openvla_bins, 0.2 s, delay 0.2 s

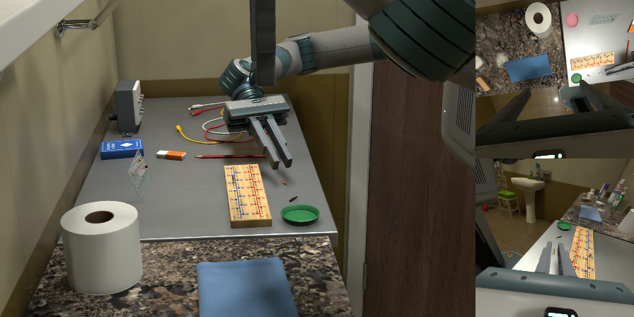R 84 4 1338, 32 69 -65, -94 15 -31, 16. L 35 -132 960, 3 93 37, -3 -36 93, 128. Camera 536, -3 -93 -36

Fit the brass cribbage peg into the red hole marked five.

129 133 129 128 128 128 32 128 128 128 128 128 128 255
